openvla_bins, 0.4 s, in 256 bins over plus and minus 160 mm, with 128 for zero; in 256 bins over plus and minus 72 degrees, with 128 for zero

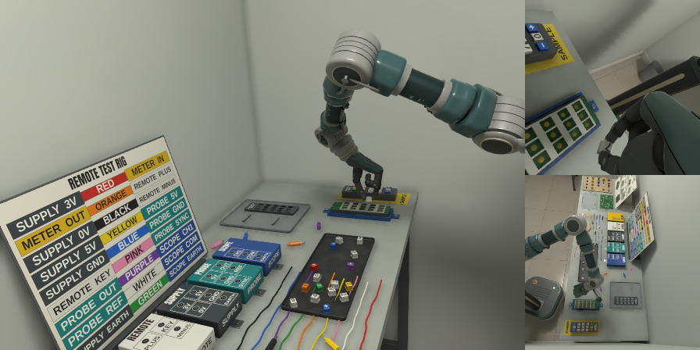R 308 61 1231, 6 98 19, 100 -5 -3, 2, tips 15 35 124, 16 60 125, 7 45 63, -10 42 56, -22 42 51. Base. Camera 561, -10 -94 -32

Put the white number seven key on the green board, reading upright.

139 139 149 128 163 142 0 128 128 128 128 128 128 128 128 128 128 128 128 128 128 128 128 128 128
